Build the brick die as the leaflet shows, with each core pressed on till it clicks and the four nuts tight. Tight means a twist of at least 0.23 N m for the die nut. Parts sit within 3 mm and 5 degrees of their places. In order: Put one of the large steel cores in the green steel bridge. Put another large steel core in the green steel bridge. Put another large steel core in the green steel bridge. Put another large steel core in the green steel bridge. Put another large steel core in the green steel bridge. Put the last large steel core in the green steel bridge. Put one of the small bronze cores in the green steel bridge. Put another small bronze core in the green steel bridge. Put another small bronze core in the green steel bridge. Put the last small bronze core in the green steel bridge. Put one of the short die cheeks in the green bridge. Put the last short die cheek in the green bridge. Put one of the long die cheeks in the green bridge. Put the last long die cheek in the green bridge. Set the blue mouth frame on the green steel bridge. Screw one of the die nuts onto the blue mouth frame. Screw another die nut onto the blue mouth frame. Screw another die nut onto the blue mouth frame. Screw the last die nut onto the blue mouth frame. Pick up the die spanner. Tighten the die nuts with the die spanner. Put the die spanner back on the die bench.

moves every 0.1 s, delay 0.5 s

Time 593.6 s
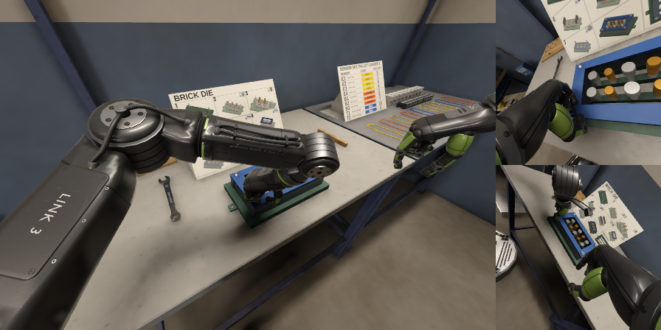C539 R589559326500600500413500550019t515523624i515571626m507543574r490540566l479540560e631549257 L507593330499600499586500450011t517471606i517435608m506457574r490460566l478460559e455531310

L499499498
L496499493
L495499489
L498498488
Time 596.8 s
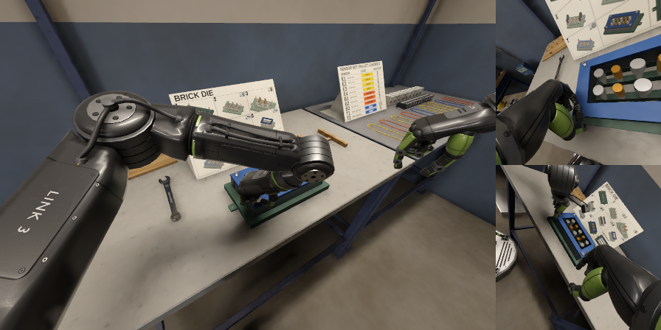C539 R589559326500600500413500550019t515523624i515571626m507543574r490540566l479540560e631549257 L506593328499600499585500447005t518468606i518438608m506457574r490460566l478460559e454529309

L499499500500550500500m500500497l501499498
L499499500500550500500m500500497r500500497l500500498e454509493
L500499500500550500500m500500497r500500497l500500498
L500499499500550499500
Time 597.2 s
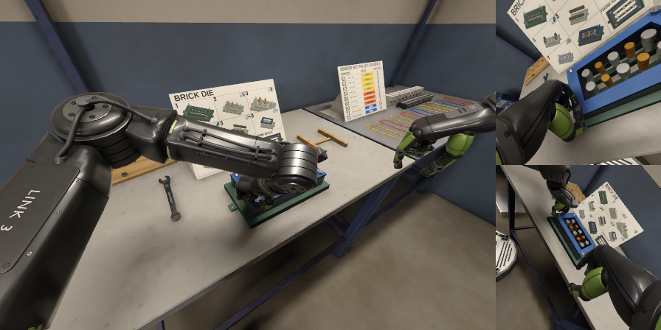C539 R589559326500600500413500550019t515523624i515571626m507543574r490540566l479540560e631549257 L506593328500600499544499410004t518467605i518439607m507457571r490460563l479460557e440530310

L500499499500546499500m500500497r500499497l500499498e471514492
L500500499500542500500
L501500499500541500500
L501499499500540499500t502487494m500499498r500499499l500499499
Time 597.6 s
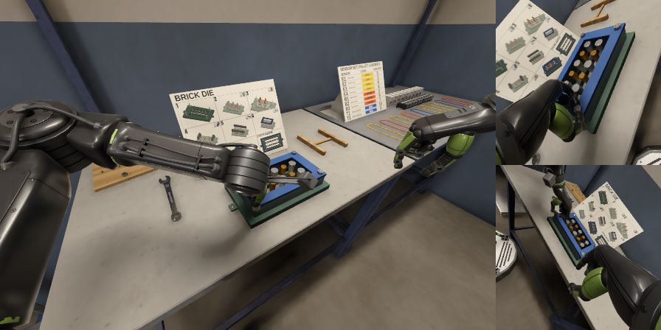C539 R590559326500600500413500550019t515523624i515571626m507543574r490540566l479540560e631549257 L506593329499600499470499405004t518467606i520440608m506457568r490460560l479460554e420534307

L501499499500540499500e502532506
L501500499500542500500e512542510
L501500498500546500500t502487493m500499500r499499499
L501499499500549500500
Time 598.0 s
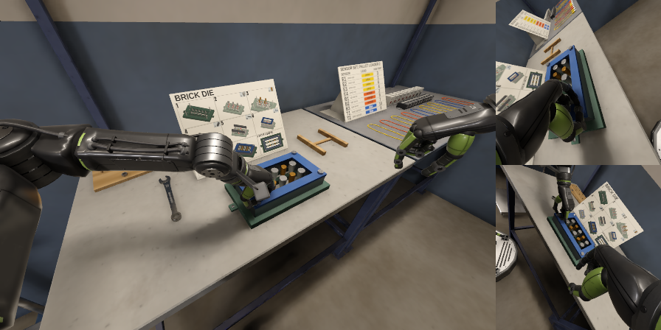C539 R590559326500600500413500550019t515523624i515571626m507543574r490540566l479540560e631549257 L507593329499600499417499445004t517467606i520440608m506457564r490459557l479459552e411540305

L501499499500549500500
L500499499500534499500
hold
hold
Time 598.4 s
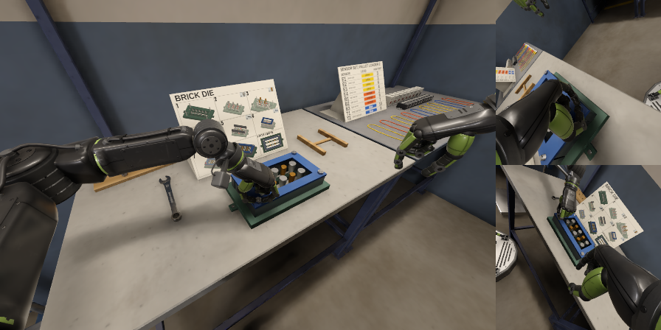C539 R590559326500600500413501550019t515523624i515571626m507543574r490540566l479540560e632549257 L507593329500600499400500505004t518467606i520440608m506456563r490458557l478458551e415554308

L499499499500501501500
hold
hold
Lt500489494i500511493r500499500
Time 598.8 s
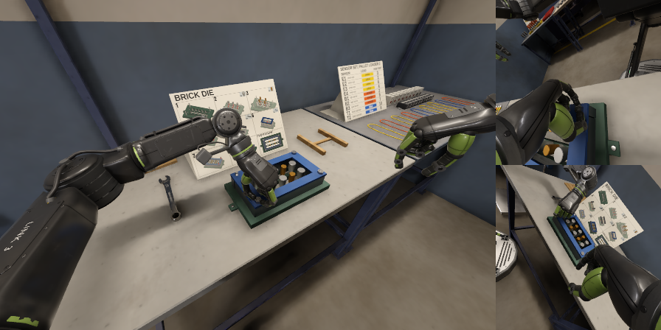C539 R590559326500600500413501550019t515523624i515571626m507543574r490540566l479540560e631549257 L507593329501600499419502558005t519467606i520440608m506455563r490458556l478458551e425558311

Lt500495498i500505498
Lt500501500i501500500r500501500
L500498500t500503501i501498500r500501500
Lt500505501i501495500
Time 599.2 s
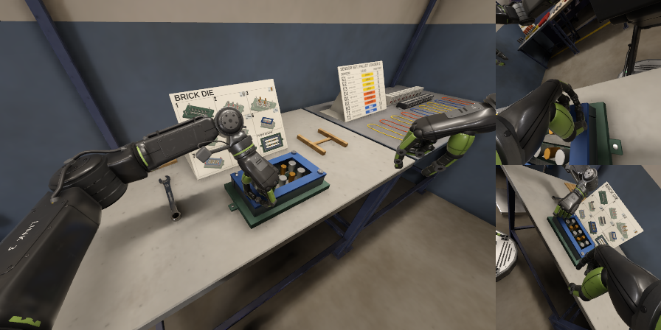C539 R589559326500600500413501550019t515523624i515571626m507543574r490540566l479540560e631549257 L507593329501600499419501559005t519467606i520440608m506455563r490458556l478458551e425558312

L499499499t499506500i499493499m500501504r500500503l501502502
Lt499503499i499495499m500500506r500501504l501502503
Li498498499m500500506r500501507l500502506
Lt499499500m500500506
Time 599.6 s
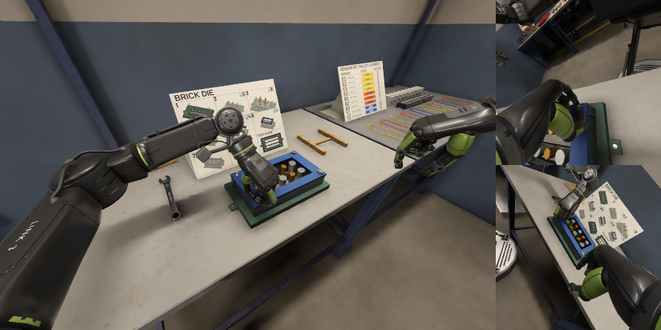C539 R590559326500600500413501550019t515523624i515571626m507543574r490540566l479540560e631549257 L507592329500600499419501559006t519468606i519439609m506455563r490458556l478458551e426558312

L499496499i499501500m500501505r500500504
L499492499m500501504r500500502l501500502
L499483499500499500500r500500502
L497475499500498500500l501500502
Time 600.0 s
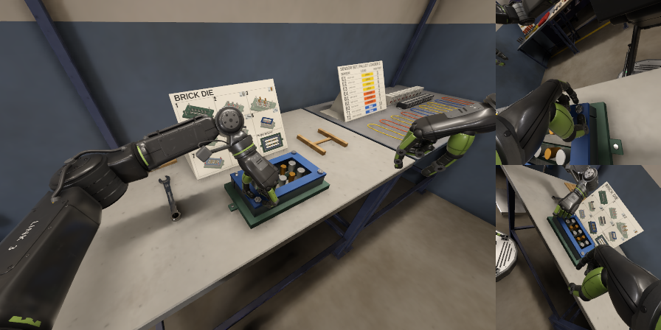C539 R589559326500600500413501550019t515523624i515571626m507543574r490540566l479540560e631549257 L507592329500600499419501559015t518474606i519433608m506455568r490459560l479460554e426558312

L482470505500490500500l500500501
L463469512500480500500e464482488
L447477517500475500500e453487482
L439490519500475500500e449497476
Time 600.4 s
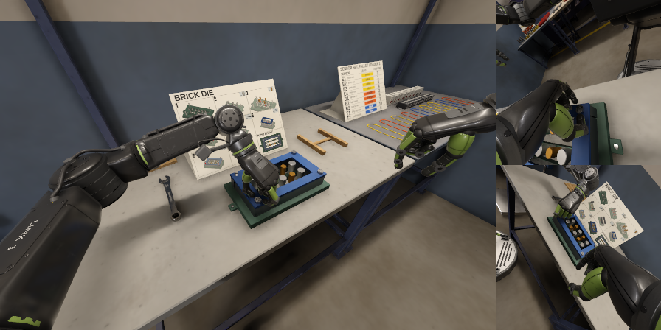C539 R589559326500600500413501550019t515523624i515571626m507543574r490540566l479540560e631549257 L507590329500600499419501559013t518473606i517433607m506456574r490460565l479461558e426556312

L436497521500474500500e452500473
L436499522500474500500e457500471
L436499522500474500500e463501472
L436498521500474500500e467501471
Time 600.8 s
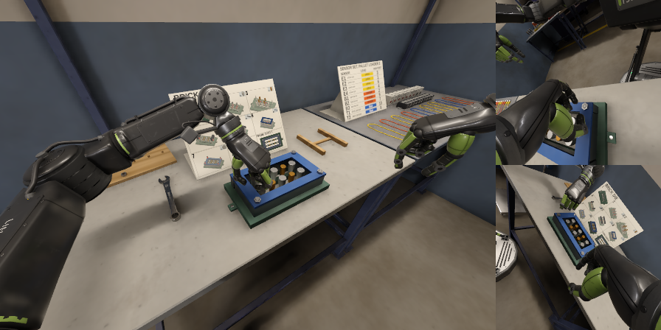C539 R589559326500600500413500550019t515523624i515571626m507543574r490540566l479540560e631549257 L496578333500600499409501541013t518473606i517433607m506456574r490459566l479461560e412550307

L436500521500473501500e471500471
L436500521500473501500e478500476
L437498521500474501500e482499478
L437500521500474501500e485500480
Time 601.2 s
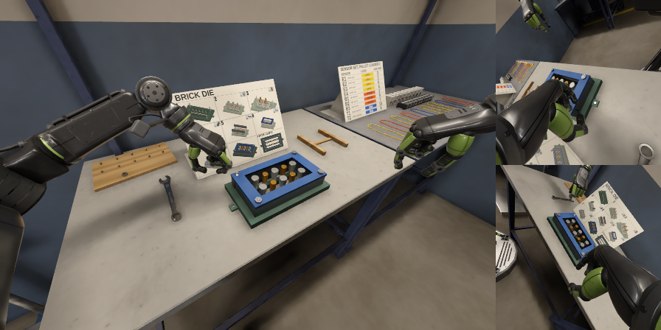C539 R590559326500600500413501550019t515523624i515571626m507543574r490540566l479540560e631549257 L469576343501600499400501502013t518473606i517433607m506456574r490459566l479461560e393550294

L437499521501474500500e488498484
L436499521500474500500
L436499521500474501500
L438502521501474501500
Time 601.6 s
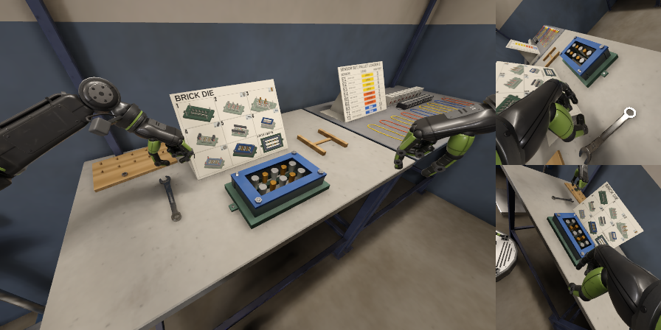C539 R590559326500600500413501550019t515523624i515571626m507543574r490540566l479540560e632549257 L441577352501600499408500462013t518473606i517433607m506456574r490459566l479461560e383550283

L444514519501474501500
L451530516500474501500
L468542510500476501500e495509492
L485547504501480501500
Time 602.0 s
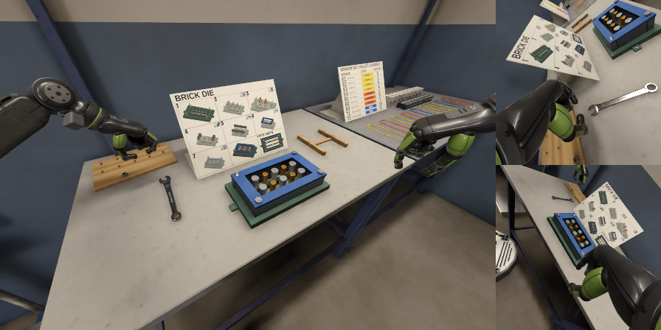C539 R590559326500600500413501550019t515523624i515571626m507543574r490540566l479540560e632549257 L413577362501600499430500429013t518473606i517433607m506456574r490459566l479461560e379550277

L497539500501488501500
L501527499
L501514500
hold
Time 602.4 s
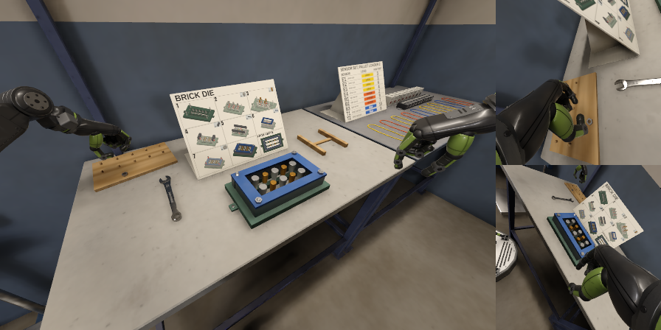C539 R590559326500600500413501550019t515523624i515571626m507543574r490540566l479540560e632549257 L390586370501600499463499407013t518473606i517433607m506456574r490459566l479461560e377553275

L501500499500500500500
hold
Lt500502500i500499500
L500503499
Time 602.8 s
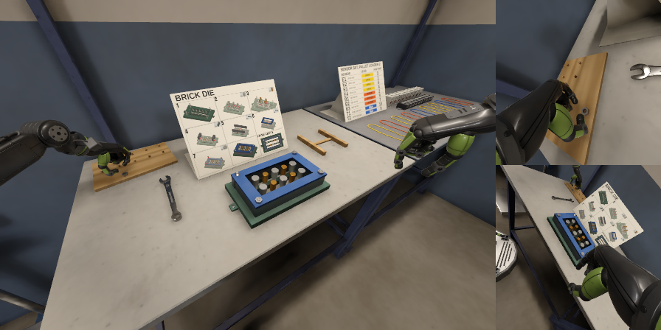C539 R590559326500600500413501550019t515523624i515571626m507543574r490540566l479540560e632549257 L388601371501600499477500403013t518473606i517433607m506456574r490460566l479461560e376557273

L501508499500502501500i500499500
L501510499
L500509500
L500506499
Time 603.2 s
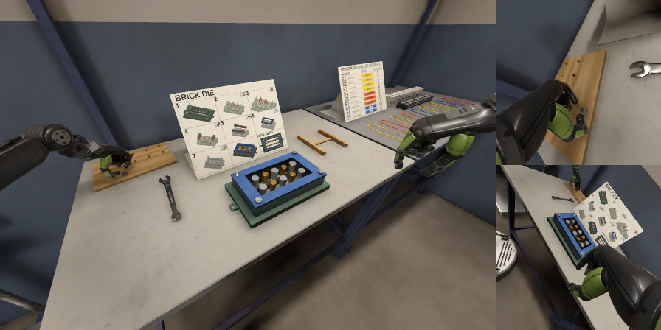C539 R590559326500600500413501550019t515523624i515571626m507543574r490540566l479540560e632549257 L388602371501600499477500403013t518473606i517433607m506456574r490460566l479461560e376557273

L500503499
L500501499
hold
Li500499501
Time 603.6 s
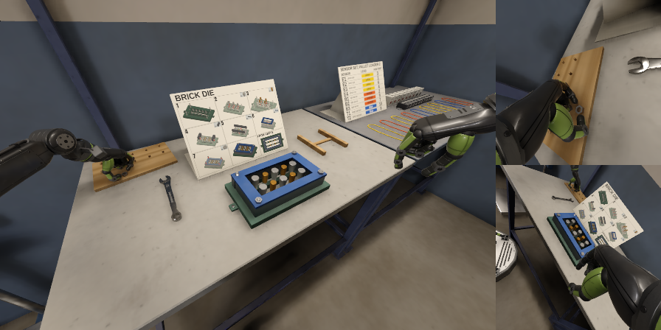C539 R590559326500600500413501550019t515523624i515571626m507543574r490540566l479540560e632549257 L388606371500600499475499403015t518474606i517432607m506456574r490459566l479461560e376558273

Lt499500500
Lt500496500i500502501
Lt500495500i500504501
hold
L500501498500500500500t500497500i500505501
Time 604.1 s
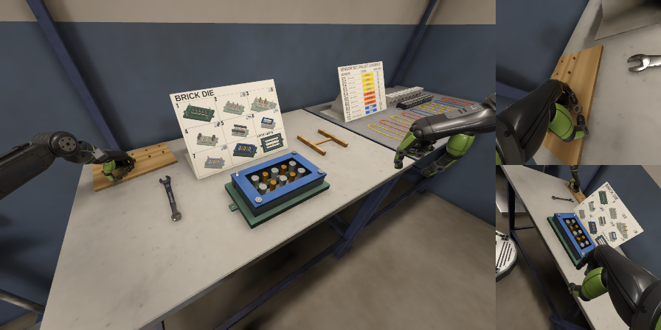C539 R590559326500600500413501550019t515523624i515571626m507543574r490540566l479540560e632549257 L388607371500600500476500403015t517474606i517432607m506456574r490460566l479461560e376559273

Li501505500
Lt500498500i501505500
Lt500498500i500502500
Lt500499499i500502499
L499501499t501496497i501505497m500500497r500500497l500500498
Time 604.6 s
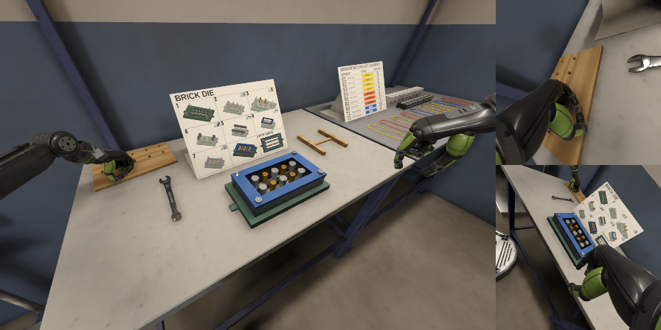C539 R590559326500600500413501550019t515523624i515571626m507543574r490540566l479540560e632549257 L388607371500600500476500403008t518470606i518437607m506456574r490460566l479461560e376559273

Lt501493496i501508496l501500497
Lm500500497r500500497
L499498498t500492497i501509497m500500497r500500497l501499497
L499495499m500500497
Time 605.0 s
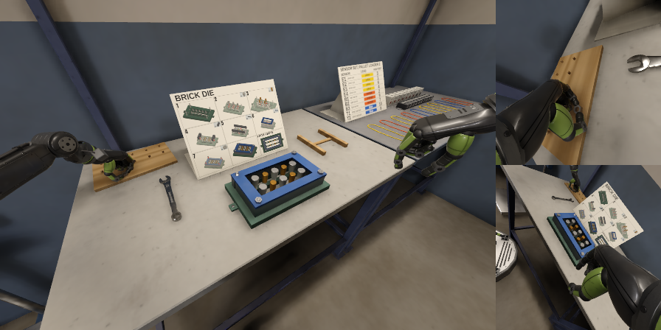C539 R590559326500600500413501550019t515523624i515571626m507543574r490540566l479540560e632549257 L389607371500600500476500403006t517468607i518439607m506456574r490460566l479461560e376559273

L500486499m500500497r500500497l500500498
L501477499500499500500i502509495m500500497r500499497l500500498
L503462499500491500500
L508449498500481500500m500500497r500499497l500499498e500481499
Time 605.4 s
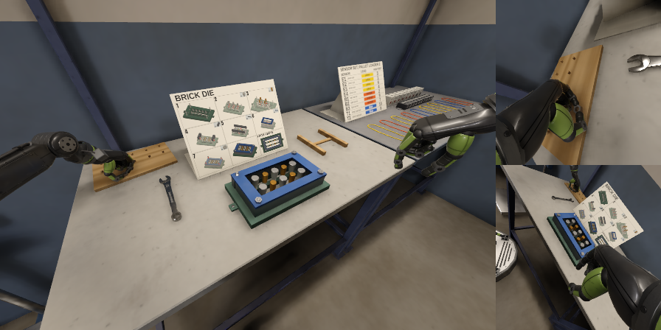C539 R590559326500600500413501550019t515523624i515571626m507543574r490540566l479540560e632549257 L388607371500600500475500403005t518468606i518440607m507456570r490460562l479461556e376559273

L523449495500475500500e501479500
L540458493500473500500e506482509
L554474492500472500500m500499498r500499499l500499499e511485516
L560489491500472500500e517487524
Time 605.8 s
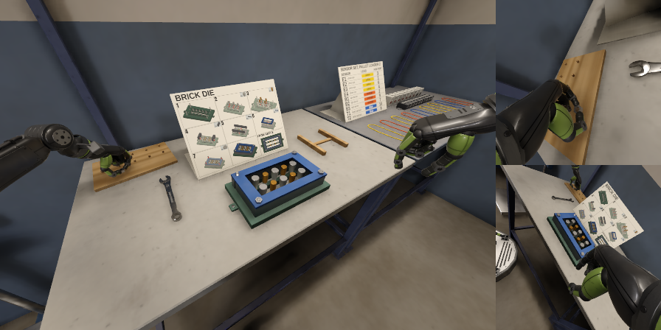C539 R590559326501600500413501550019t515523624i515571626m507543574r490540566l479540560e632549257 L389597371500600499481499402005t518468606i518440608m507456566r490459559l479460553e376556273

L563496490500472500500e525488533
L564499490499472500500e532489538
L564500490499473500500e540489541
L565500489499472500500e548490542
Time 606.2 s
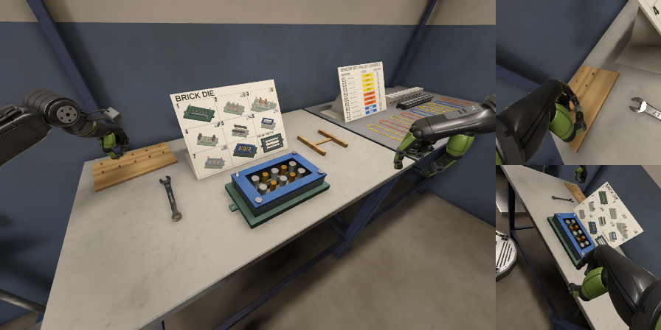C539 R590559326501600500413501550019t515523624i515571626m507543574r490540566l479540560e632549257 L404580369500600500521500402005t518468606i519440608m507456564r490458557l478459552e378548276

L565500489499472500500e556480538
L565500489499473500500e563469531
L564499489499472500500e571465524
L563499489500472500500e577467517
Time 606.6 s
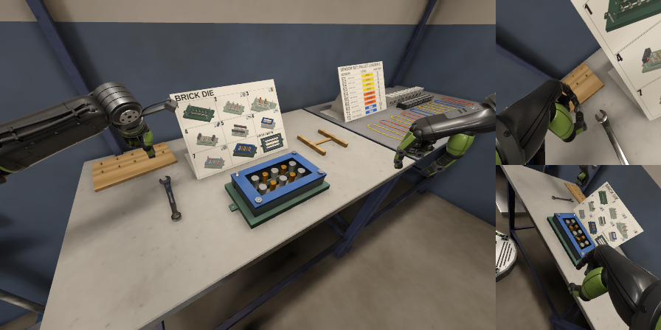C539 R590559326500600500413501550019t515523624i515571626m507543574r490540566l479540560e632549257 L431579365500600500559500419005t518468606i519440608m507455563r490458556l478459551e391543291

L561500489500472500500e578475509
L560502489500473499500e578489505
L552509491500476499500e566509505
L540518493500481500500e550523505
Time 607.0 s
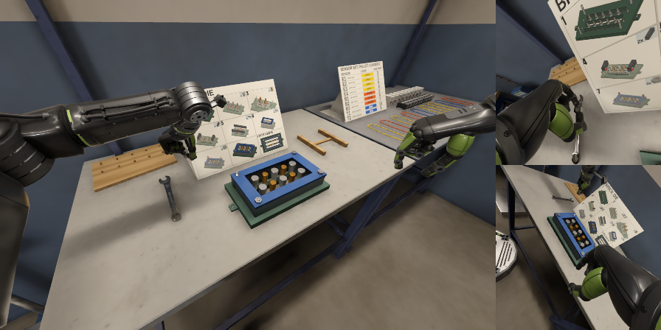C539 R590559326500600500413501550019t515523624i515571626m507543574r490540566l479540560e631549257 L459580360499600499587500451005t518468606i519440608m507455563r490458556l478459551e418531305

L523521495500488500500e529523504
L507519497e510517504
L499511499e499510502
L498503499500500499500
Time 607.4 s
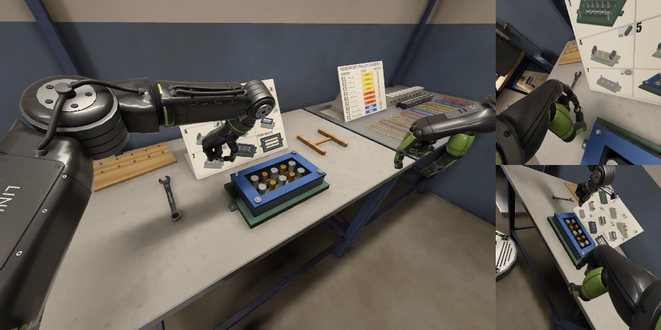C539 R589559326500600500413500550019t515523624i515571626m507543574r490540566l479540560e631549257 L485581356499600499599501489005t518468606i519440608m507455563r490458556l478459551e449526309

hold
L500499499
hold
L499501499
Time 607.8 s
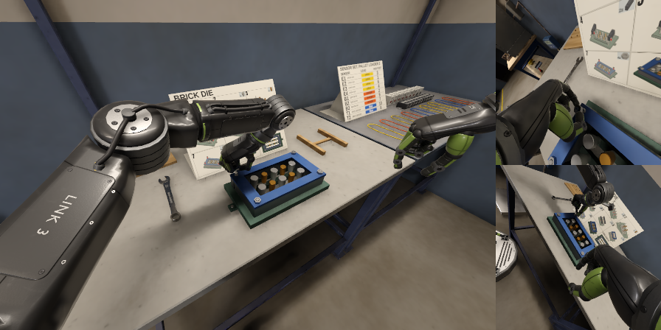C539 R589559326500600500413501550019t515523624i515571626m507543574r490540566l479540560e631549257 L491589355499600499600501500005t518468606i519440608m507455563r490458556l478459551e456534310

L498503499500500501500
L498503499499500502500
L499503499
L499502499500502500500
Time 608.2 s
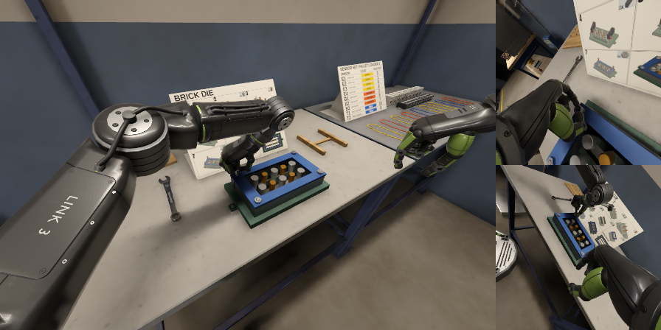C539 R589559326500600500413500550019t515523624i515571626m507543574r490540566l479540560e631549257 L491589355500600499600500500005t518468606i519440608m507455563r490458556l478459551e456534311

L499502499500506499500
L499501499500521500500e484501502
L499501500501538500500e473489500
L499501501500549499500
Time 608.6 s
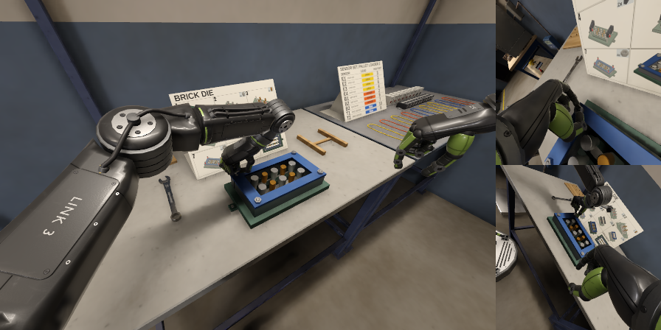C539 R589559326500600500413501550019t515523624i515571626m507543574r490540566l479540560e631549257 L491591355498600498600502500005t518467606i519440608m507455563r490458556l478459551e457535311

L499500500500553500500
L499500500500555500500
L500500501500556500500
L500500501500556500500e452503491
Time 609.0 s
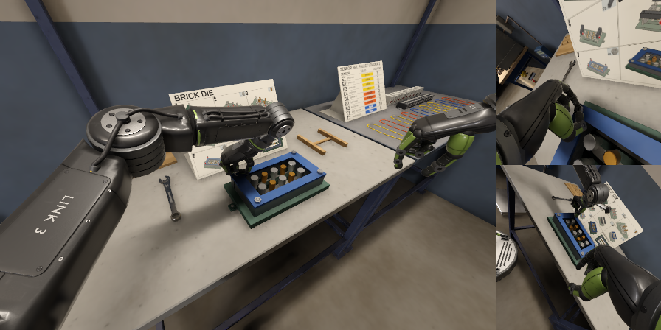C539 R589559326500600500413500550019t515523624i515571626m507543574r490540566l479540560e631549257 L491592356498600499595502469005t517467606i518439608m507455563r490458556l478459551e450533311

L500500500500554500500
L500500500500536499500
L500500500500514499500
hold
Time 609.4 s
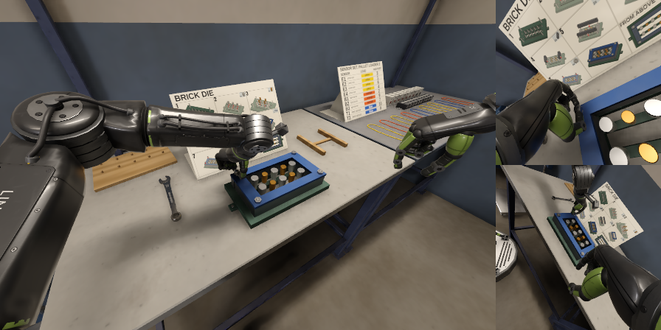C539 R589559326500600500413500550019t515523624i515571626m507543574r490540566l479540560e631549257 L491592356498600500542501409005t517467606i518440608m507455563r490458556l478459551e430530309

L501500499500500500500
Lt502493497i501508496
L505500499499500499500t501497499i500504499
L511499498498499499500t500501500i500499500
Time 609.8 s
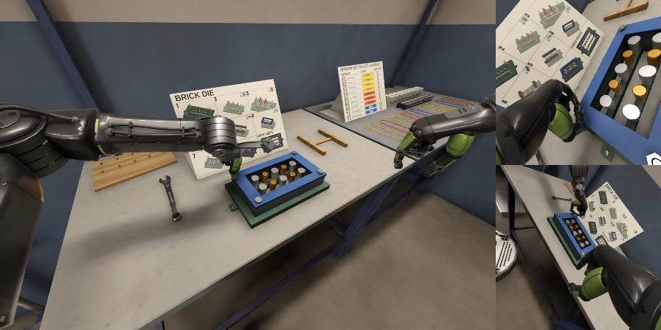C539 R590559326500600500413501550019t515523624i515571626m507543574r490540566l479540560e632549257 L491592356499600501490501401005t517468606i518440608m507455563r490458556l478459551e417532305

L512499501498497499500t500503501i500497500
L509499506499493500500t500505500i500495500
L497499506500491500500t500503500m500501505r500501504l500501503e509497502
L484499504500491500500i499497500m500501506e495496497
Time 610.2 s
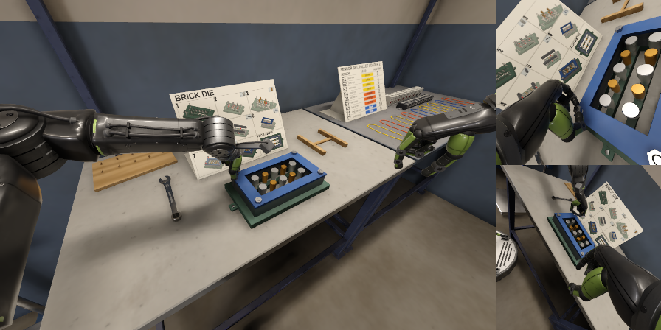C539 R590559326500600500413501550019t515523624i515571626m507543574r490540566l479540560e632549257 L492592356499600501489501401005t517468606i518440608m507455563r490458556l478459551e417532305

L476499502500492500500m500500506r500503504e490498496
L474499501500492500500m500500506r500501505l501502503e488498495
L480499493501491500500l501502503
L492499484501491500500
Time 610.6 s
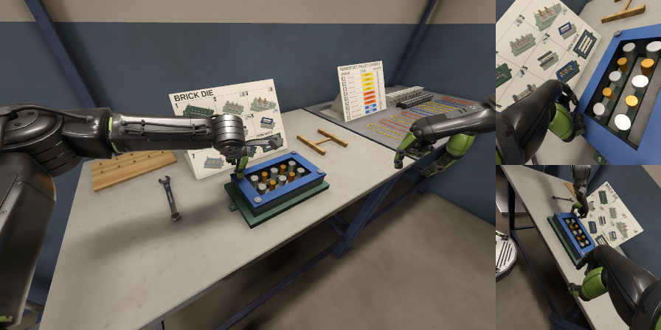C539 R590559326500600500413500550019t515523624i515571626m507543574r490540566l479540560e631549257 L495592358500600499497499400011t517472606i518436608m507456564r490458557l478459552e421532307

L508500483500492500500r500500502l500500502
L519499491500492500500m500500501
L523499498499492500500l500500502
L523499501499492500500t501500500
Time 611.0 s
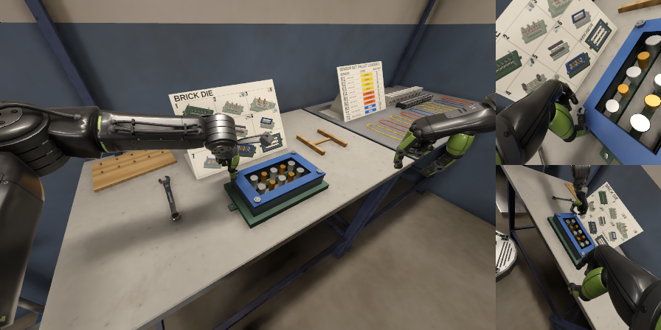C538 R589559326500600500413500550019t515523624i515571626m507543574r490540566l479540560e631549257 L486592357500600499509499400012t517472607i517434608m507456572r490460563l479461556e417531305

L513499508500492500500i501506498
L499499518500492500500
L486499514500492500500i500501500m500500501e502499500
L479500502501492500500r500500501
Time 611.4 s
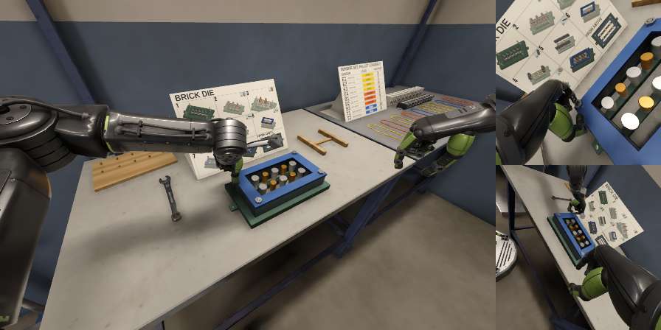C539 R590559326500600500413501550019t515523624i515571626m507543574r490540566l479540560e631549257 L492592353500600499522499402013t517471606i517430609m507456573r490460565l479461558e425530307

L477499495501492500500
L477499492500492501500t498499499i500499500
L486499488500492500500
L500499482500492500500t497498498
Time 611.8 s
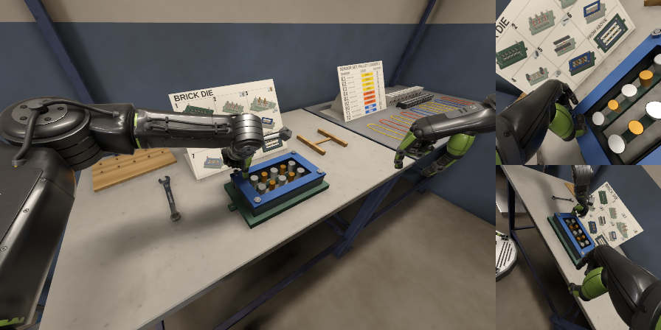C539 R589559326500600500413500550019t515523624i515571626m507543574r490540566l479540560e631549257 L493592359500600499534499406011t518472606i518435607m507456574r490460565l479461559e430530309

L513499487500492500500t499499500
L520499498500492500500
L521499506499492500500
L521500509499492500500i501503499
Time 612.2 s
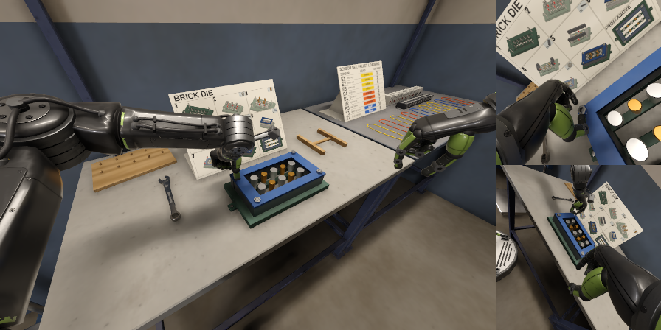C539 R589559326500600500413500550019t515523624i515571626m507543574r490540566l479540560e631549257 L486592355500600500545500411012t518472606i517434608m507456574r490460566l479461559e425529308

L509500513500493500500i501506498e521502503
L492499516501492500500i500504499e506499500
L482498508501492500500t501500500i500501500e495499499
L479499496500492500500
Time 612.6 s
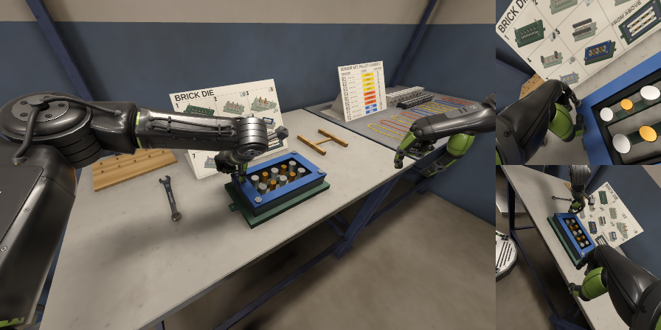C539 R590559326500600500413501550019t515523624i515571626m507543574r490540566l479540560e631549257 L493592354500600499556499417013t517471606i517429609m507456574r490460566l479461559e435530309

L480499488500492500500i500499500
L481499485500492500500
L491499484500492500500t496498498
L506499483500492500500t497498498
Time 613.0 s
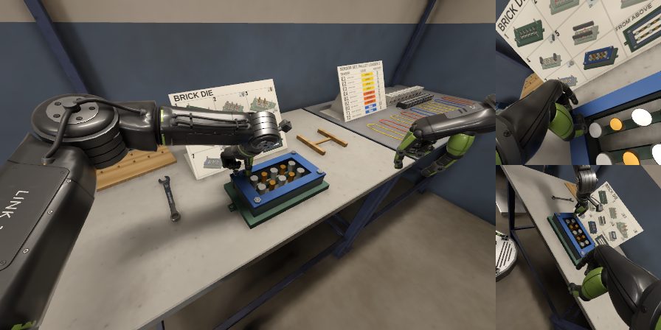C539 R589559326500600500413500550019t515523624i515571626m507543574r490540566l479540560e631549257 L492592359500600499566500424010t517471606i518435607m507456574r490460566l479461559e439530310

L517500492500492500500
L519500506500492500500t500500501
L517499514500492500500t501500501
L515499516500492500500
